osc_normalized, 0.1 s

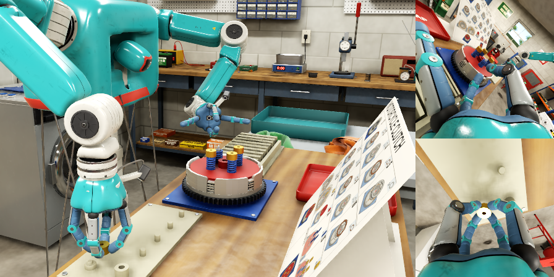R 337 -571 891, -1 0 -100, 28 -96 0, 19, tips 0 -17 122, 16 0 122, 0 15 122, -17 0 122. L 388 -44 978, 52 -85 1, 1 2 100, 12, tips 0 13 123, 96 0 109, 0 -13 123, -93 0 111. Base. Camera 657 -1074 1242, -26 92 -28, 96 28 2

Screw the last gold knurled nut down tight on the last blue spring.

[0.006, 0.013, 0.147, -0.001, -0.003, 0.042, 0.93, 0.000, -0.013, 0.006, 0.019, 0.000, 0.012, 0.000, 0.013, 0.006, -0.013, 0.000, 0.006, 0.000, 0.000, 0.000, 0.000, 0.000, 0.000, 0.81, 0.000, 0.000, 0.000, 0.000, 0.000, 0.000, 0.000, 0.000, 0.000, 0.000, 0.000, 0.000, 0.000, 0.000, 0.000]
